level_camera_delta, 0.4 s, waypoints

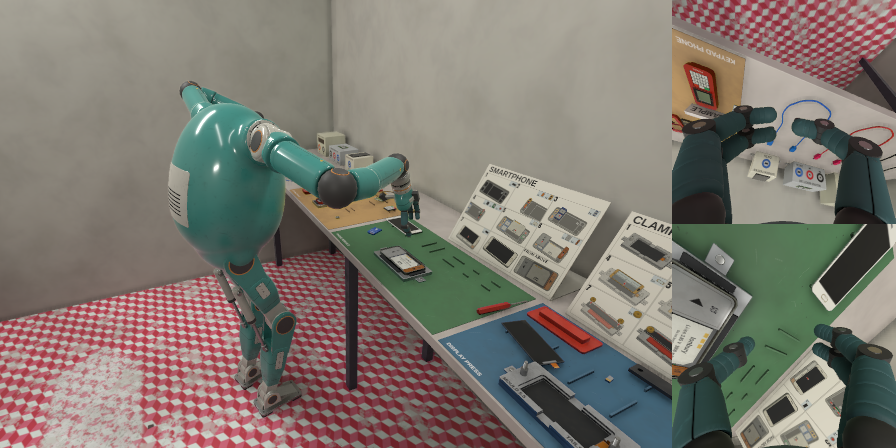R 241 536 1155, 29 93 24, 34 -34 88, 65, tips 0 -42 145, 12 41 146, -12 40 146. L -289 509 1839, 35 92 16, -66 12 75, 14, tips 0 16 129, 12 -15 131, -12 -15 131. Base. Camera 626, -1 42 91, 100 2 0

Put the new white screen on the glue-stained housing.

R507500587504544524501t500500500i500500500m500501500 L500500500500500500499t500500500i500501500m500501500 B500500500
